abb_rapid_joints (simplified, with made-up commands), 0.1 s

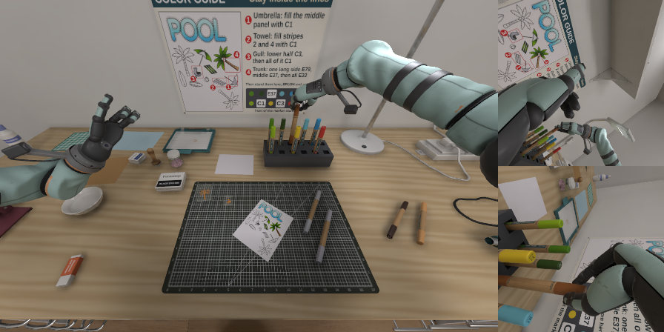R joints 114 53 -78 52 140 -57 -65, 792 -156 194, 59 1 -80, 8 99 7, 3, tips 14 28 104, 13 52 106, 6 37 56. L joints 117 91 -122 103 -88 -82 -25, 565 240 270, -23 -86 46, -97 18 -15, 0, tips 55 -80 67, 19 -57 83, 5 -59 87. Torso joints 88. Base. Head 0 23. Camera 276 1 430, 72 0 -69, 0 -100 0
T_ROB_R: MoveAbsJ [113.8,53.3,-78.2,52.4,140.1,-57.3,-65.5], v10, fine, tool0;
T_ROB_R: g_MoveTo 3.3;
T_ROB_R: Set_thumb [13.6,28.4,104.5];
T_ROB_R: Set_index [13.2,52.0,106.1];
T_ROB_R: Set_middle [5.6,36.7,55.7];
T_ROB_L: MoveAbsJ [117.3,90.7,-121.9,102.8,-88.2,-81.9,-25.3], v10, fine, tool0;
T_ROB_L: g_MoveTo 0.0;
T_ROB_L: Set_thumb [54.5,-79.9,66.7];
T_ROB_L: Set_index [19.1,-57.5,82.6];
T_ROB_L: Set_middle [4.5,-59.5,87.0];
Set_torso [88.5];
Set_base [0.0,0.0,0.0];
Set_head [0.1,22.9];

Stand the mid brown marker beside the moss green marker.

T_ROB_R: MoveAbsJ [112.7,53.7,-77.8,53.5,139.6,-55.9,-66.1], v50, fine, tool0;
T_ROB_R: g_MoveTo 0.0;
T_ROB_R: Set_thumb [14.3,34.0,103.2];
T_ROB_R: Set_index [14.0,45.7,104.1];
T_ROB_R: Set_middle [5.6,37.3,55.4];
T_ROB_L: Set_thumb [54.3,-79.9,66.8];
T_ROB_L: Set_index [18.9,-58.1,82.7];
T_ROB_L: Set_middle [4.5,-59.8,87.4];
Set_base [0.1,0.0,0.0];
